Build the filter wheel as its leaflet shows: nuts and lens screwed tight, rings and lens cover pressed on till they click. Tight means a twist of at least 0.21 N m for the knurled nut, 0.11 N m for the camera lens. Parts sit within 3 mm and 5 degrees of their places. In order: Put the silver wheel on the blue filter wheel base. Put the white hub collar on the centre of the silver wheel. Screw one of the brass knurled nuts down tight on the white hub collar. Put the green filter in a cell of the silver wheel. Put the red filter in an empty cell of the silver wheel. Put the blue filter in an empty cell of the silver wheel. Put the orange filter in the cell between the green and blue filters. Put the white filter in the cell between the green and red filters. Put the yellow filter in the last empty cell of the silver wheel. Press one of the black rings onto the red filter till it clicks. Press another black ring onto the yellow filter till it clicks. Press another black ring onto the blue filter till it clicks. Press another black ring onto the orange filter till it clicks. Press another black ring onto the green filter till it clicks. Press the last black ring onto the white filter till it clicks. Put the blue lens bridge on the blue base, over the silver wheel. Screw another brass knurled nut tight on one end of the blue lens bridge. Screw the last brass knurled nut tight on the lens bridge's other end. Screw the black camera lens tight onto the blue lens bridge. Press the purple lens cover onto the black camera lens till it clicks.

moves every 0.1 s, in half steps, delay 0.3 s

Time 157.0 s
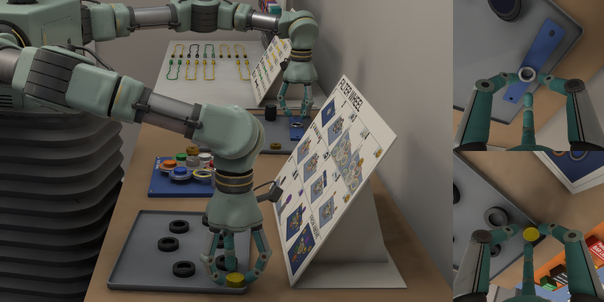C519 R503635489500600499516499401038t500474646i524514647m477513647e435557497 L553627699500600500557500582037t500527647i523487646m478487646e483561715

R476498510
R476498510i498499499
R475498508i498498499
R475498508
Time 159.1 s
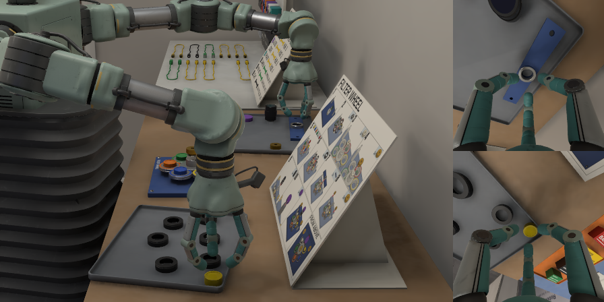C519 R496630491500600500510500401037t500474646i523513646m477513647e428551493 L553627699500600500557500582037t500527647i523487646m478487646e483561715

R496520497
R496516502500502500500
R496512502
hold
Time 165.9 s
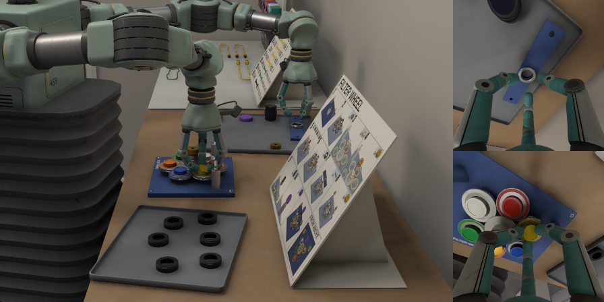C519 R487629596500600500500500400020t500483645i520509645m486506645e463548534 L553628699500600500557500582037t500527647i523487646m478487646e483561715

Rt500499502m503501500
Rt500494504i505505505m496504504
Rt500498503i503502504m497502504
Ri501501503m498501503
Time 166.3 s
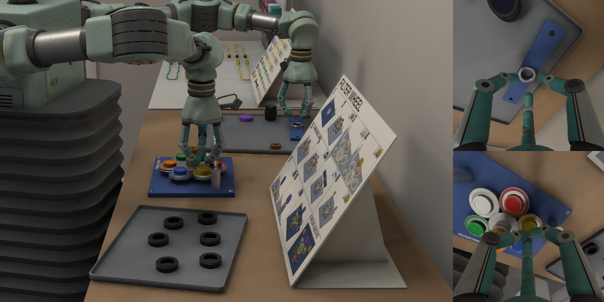C519 R487625596500600500500500400005t500490643i512506642m493503642e462545534 L553627699500600500557500582037t500527647i523487646m478487646e483561715

Rt500502501i498499501m502499501
Rt500503501i496498501m503498501
Rt500504500i496498500m504498500
Rt500504500i495498500m504498500
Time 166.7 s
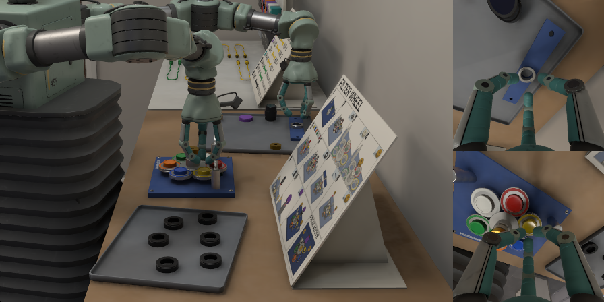C519 R488625596500600500500500400012t500487646i515508646m490506646e462545534 L553627699500600500557500582037t500527647i523487646m478487646e483561715

Rt500505500i495497500m505498500
R497490495t500490500i506503500m490506500
R495476489t500481500i514508500m482510500
R491460473t500478500i517510500m480511500
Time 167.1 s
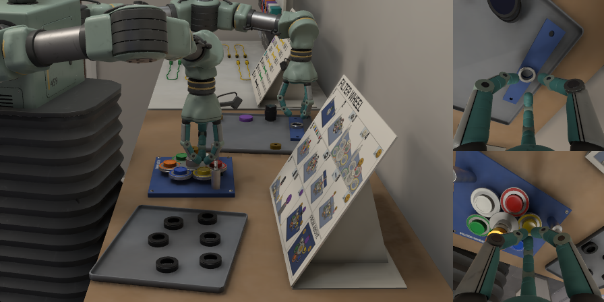C519 R488625596500600500500500400002t500491647i510506647m494504647e462545534 L553627699500600500557500582037t500527647i523487646m478487646e483561715

R487446451m486508500
R481448420i507504500
R475458390
R469480368
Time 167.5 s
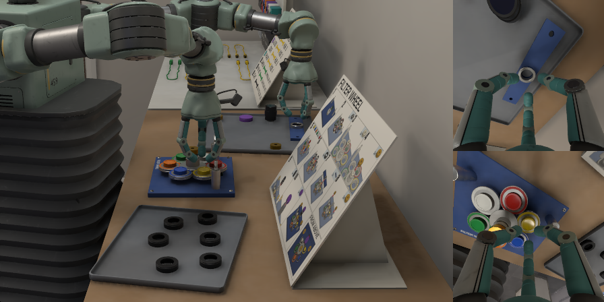C519 R487621594500600500500500400036t500473647i522513647m478513647e459542530 L553628699500600500557500582037t500527647i523487646m478487646e483561715

R466500358
R468516357
R469530359
R470538370
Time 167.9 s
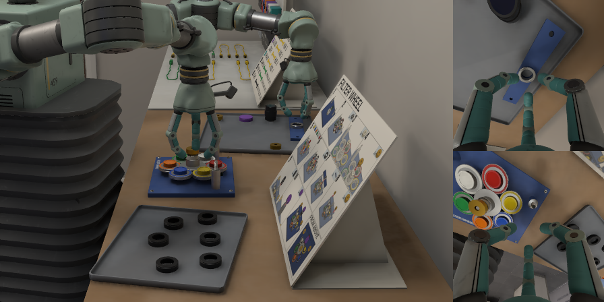C519 R482615573500600500500500400046t500469647i527515647m474515647e448539514 L553627699500600500557500582037t500527647i523487646m478487646e483561715

R472544384
R477544407
R484540430
R490528456
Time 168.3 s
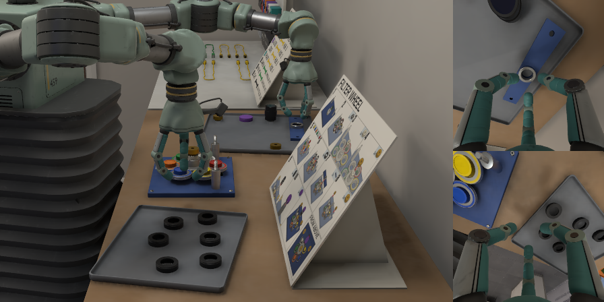C519 R478621551500600501500501400046t500469647i527515647m474515647e434543499 L553627699500600500557500582037t500527647i523487646m478487646e483561715

R494516478
hold
hold
hold
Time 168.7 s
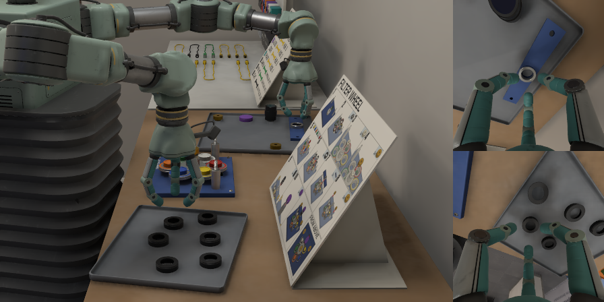C519 R475626542500600500500500400046t500469647i527515647m473515647e428547494 L553627699500600500557500582037t500527647i523487646m478487646e483561715

R496514502
R496532502
R496542502
R498542501
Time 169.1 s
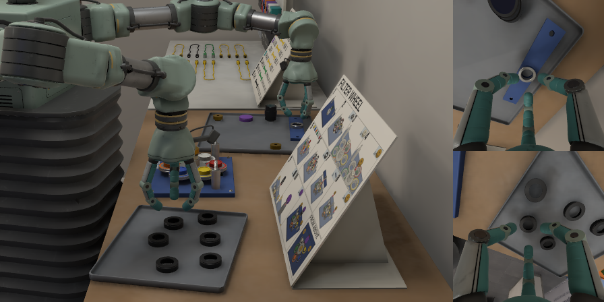C519 R475627542500600500500500400046t500469647i527515647m473515647e428547494 L553627699500600500557500582037t500527647i523487646m478487646e483561715

R498532501
R498526501
R498518501
R497512499
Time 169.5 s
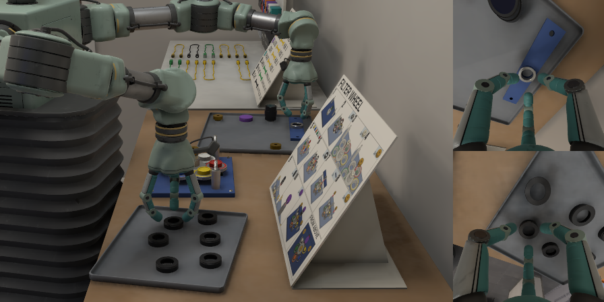C519 R475634542500600500500500400046t500469647i527515647m473515647e429551494 L553627699500600500557500582037t500527647i523487646m478487646e483561715

R499506498
hold
hold
hold
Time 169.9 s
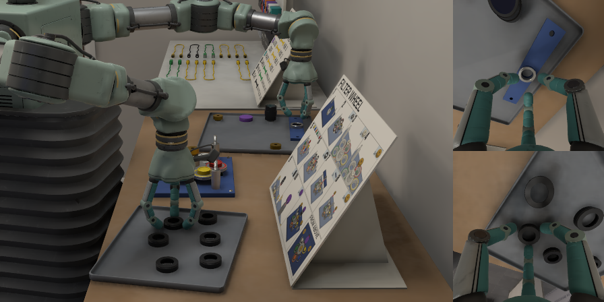C519 R475637542500600500500500400046t500469647i527515647m473515647e430553494 L553627699500600500557500582037t500527647i523487646m478487646e483561715

hold
Rt500505500i496498500m504498500
Rt500506500
Rt500506500i495497500m504497500
Rt500506500i496497500m504497500
Rt500506500i496497500m504497500
Rt500503499i496498499m504498499
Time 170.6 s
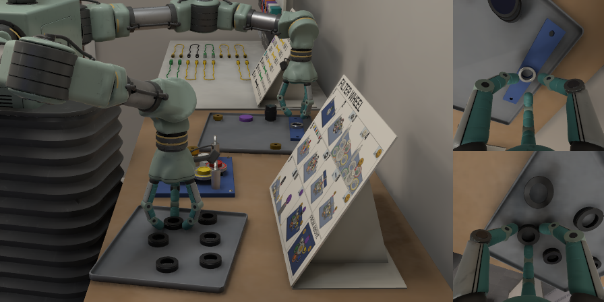C519 R475637542500600500500500400037t500474647i523513647m477514647e430553494 L553627699500600500557500582037t500527647i523487646m478487646e483561715

R497498499t500508496i490494495m510494495
R497490499t500512494i484491492m516491492
R499480503t500514494i483490492m517491492
R508470512i484491492
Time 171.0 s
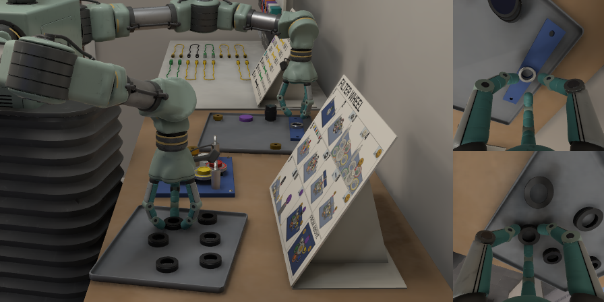C519 R475637542500600500500500400035t500475647i522513647m477513647e430553494 L553627699500600500557500582037t500527647i523487646m478487646e483561715

R520466523
R543472542500498500500
R562480559
R576490574
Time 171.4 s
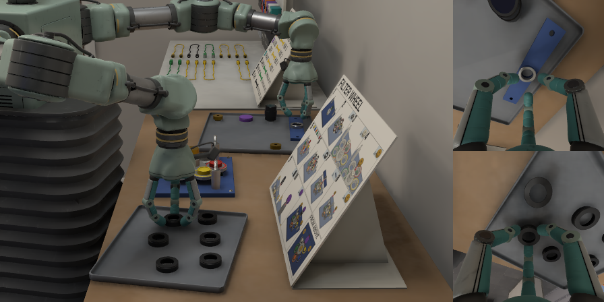C519 R477634543500600500500500400032t500477646i521513646m478513646e431551495 L553627699500600500557500582037t500527647i523487646m478487646e483561715

R583492584500498500500
R587486591
R581478594499496498500
R574466597
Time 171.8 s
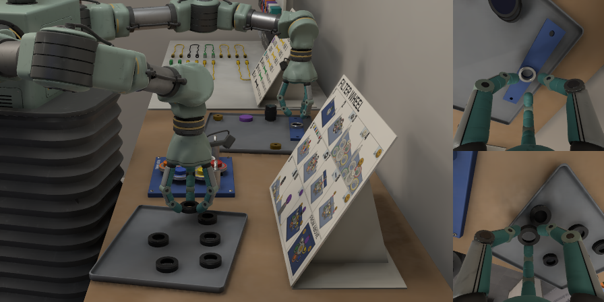C519 R487632552500600500501500400032t500477646i521513646m478513646e443550505 L553627699500600500557500582037t500527647i523487646m478487646e483561715

R566456599501496497500
R556450606
R541452611
R517462616500498500500
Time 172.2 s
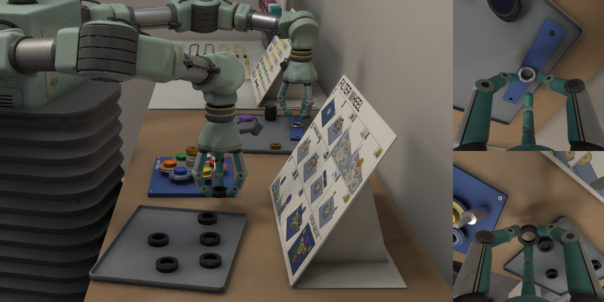C519 R502627570500600500503500400032t500477646i521513646m478513646e455548521 L553627699500600500557500582037t500527647i523487646m478487646e483561715

R494474619
R469496611500496500500
R453512599
R443520579
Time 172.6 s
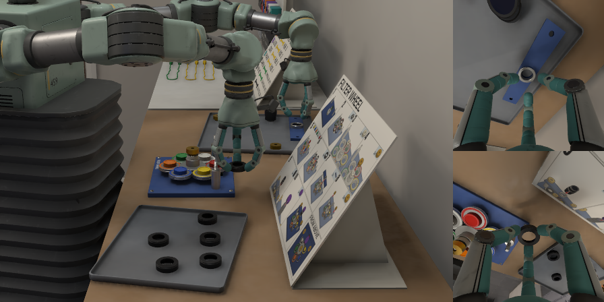C519 R508621586500600500504500400032t500477646i521513646m478513646e463545536 L553628699500600500557500582037t500527647i523487646m478487646e483561715

R441514562502500499500
R450506542
R459500531
R475498517
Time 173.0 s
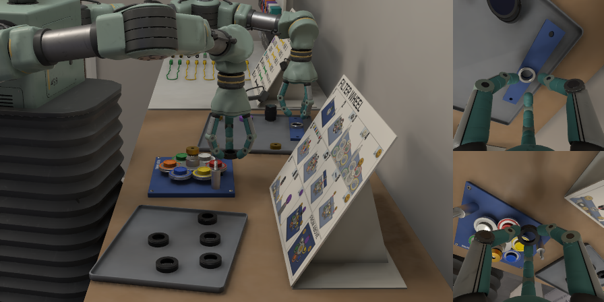C519 R501623603500600499505499400032t500477646i521513646m478513646e466546544 L553628700500600500557500582037t500527647i523487646m478487646e483561715

hold
R494498501
hold
hold
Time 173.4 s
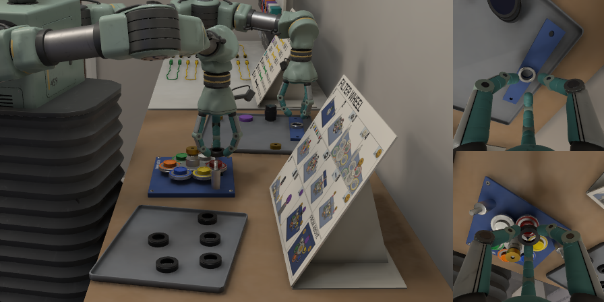C519 R495623608500600500505500400032t500477646i521513646m478513646e466546546 L553627699500600500557500582037t500527647i523487646m478487646e483561715

hold
R498506496
R498516496
R498524496
R499524498
R497520499
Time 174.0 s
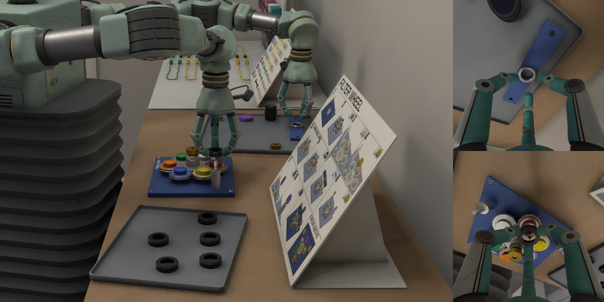C519 R495625608500600500505500400032t500477646i521513646m478513646e467547546 L553627699500600500557500582037t500527647i523487646m478487646e483561715

R497518499
R497516499
R497516499
hold
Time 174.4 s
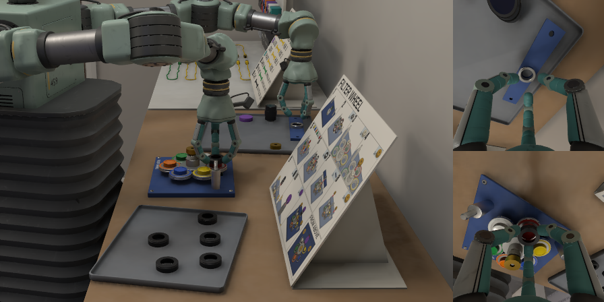C519 R495629608500600500505500400032t500477646i521513646m478513646e467550546 L553628699500600500557500582037t500527647i523487646m478487646e483561715

hold
Rt500512495i485490493
hold
hold
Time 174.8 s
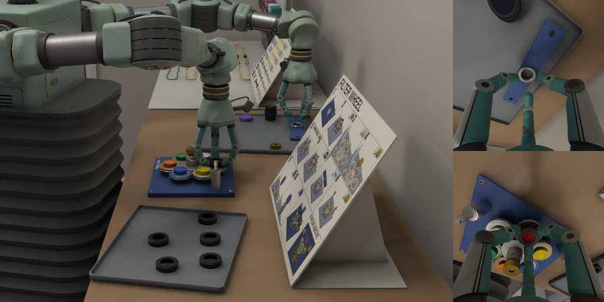C519 R495630608500600500505500400032t500477646i521512646m479513646e467551546 L553627699500600500557500582037t500527647i523487646m478487646e483561715

R499498498
hold
hold
hold
R497498499
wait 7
Rt500510496i488492494m513493494
Rt500504499i495497498m505497498
Rt500499500i501500500m499500500
Rt500498500i502501500m498501500
Rt500497500i503501500m498502500
Rt500496500i503502500m497502500
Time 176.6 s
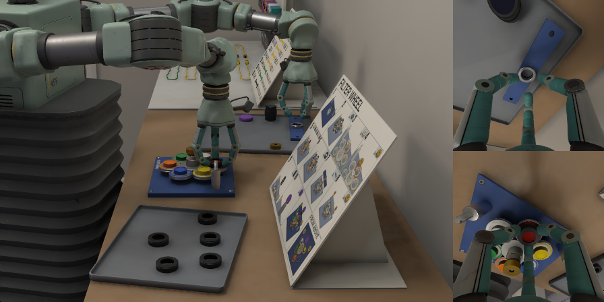C519 R495630608500600500505500400036t500475647i522513646m477513646e467551546 L553627699500600500557500582037t500527647i523487646m478487646e483561715

Rt500495500i504502500m495503500
Rm495503501
Rm494503501
Rm494502501
Rt500499500m494502501
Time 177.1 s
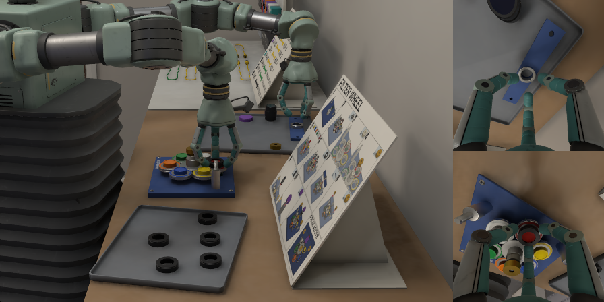C519 R495630608500600500505500400043t500470647i526515646m476515646e467551546 L553628699500600500557500582037t500527647i523487646m478487646e483561715

R496492497m494502502
R496484497m494502502
R496466495m494501502
R497450490m501499500
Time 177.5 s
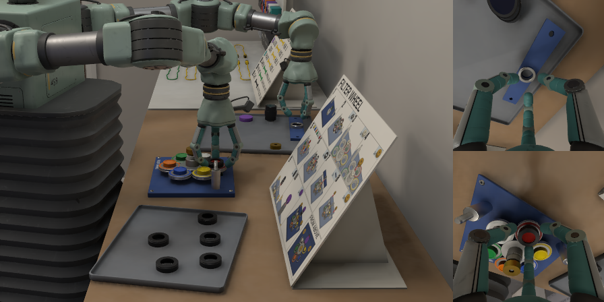C519 R495630608500600500505500400045t500469647i527516646m474516646e467551546 L553627699500600500557500582037t500527647i523487646m478487646e483561715

R497438470m503498499
R498436445m504498499
R498444414
R498456392
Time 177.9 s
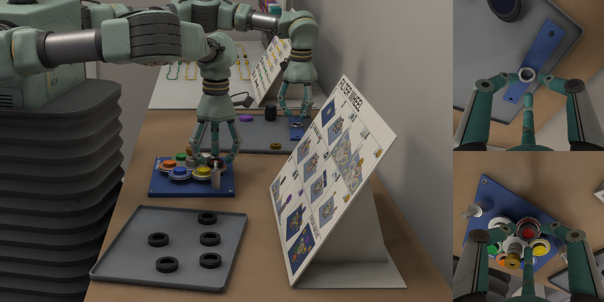C519 R495625607500600500505500400049t500469647i527516646m470517647e466546545 L553627699500600500557500582037t500527647i523487646m478487646e483561715

R497472375m501500500
R496484368
R496494368
R496502368498500501500
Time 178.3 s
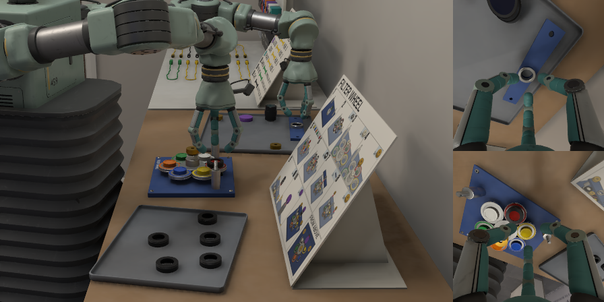C519 R495617594500600500505500400046t500469647i527516646m472515647e460541531 L553627699500600500557500582037t500527647i523487646m478487646e483561715

R498506368
R498512368
R498516368
R496520368
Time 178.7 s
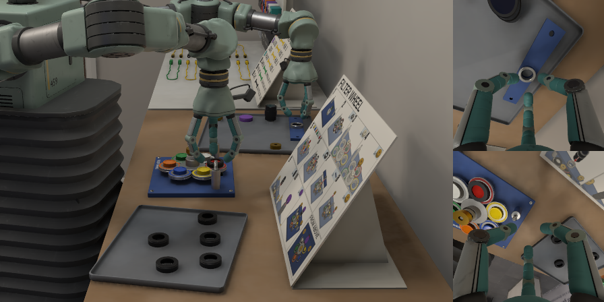C519 R495616572500600500505500400046t500469647i527516646m473515647e450541516 L553627699500600500557500582037t500527647i523487646m478487646e483561715

R496522368
R497524370
R497526381
R498528396
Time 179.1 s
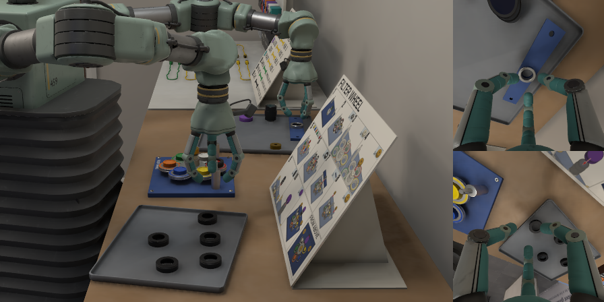C519 R494619550500600500505500400046t500469647i527516646m473515647e440543504 L553627699500600500557500582037t500527647i523487646m478487646e483561715

R497528421
R497526444
R498516468
R497506486
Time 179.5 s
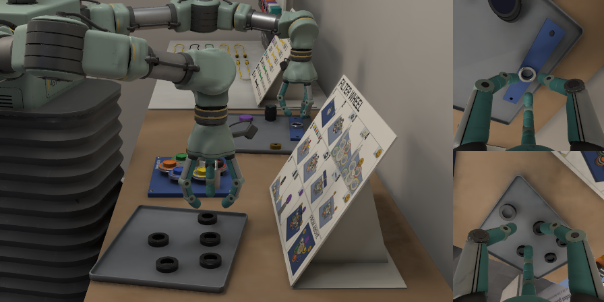C519 R494624531500600500505500400046t500469647i527516646m473515647e433547498 L553627699500600500557500582037t500527647i523487646m478487646e483561715

hold
R497498499
hold
hold
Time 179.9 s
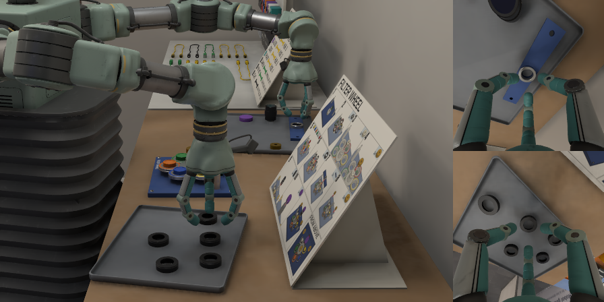C519 R494627525500600500505500400046t500469647i527516646m473515647e432548496 L553627699500600500557500582037t500527647i523487646m478487646e483561715

R498516501
R498534501
R497544504
R496542502
R498534501
